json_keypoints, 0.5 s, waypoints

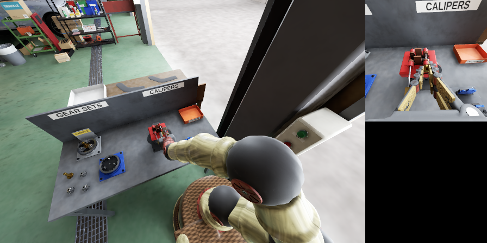R 517 146 218, 80 5 -60, 7 -100 0, 12. Camera 45 168 928, 58 -20 -79, -32 -95 0
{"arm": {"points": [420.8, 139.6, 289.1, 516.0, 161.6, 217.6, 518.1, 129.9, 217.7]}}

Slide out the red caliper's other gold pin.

{"arm": {"points": [400.9, 138.1, 288.8, 496.8, 154.1, 217.6, 498.0, 134.1, 217.6]}}
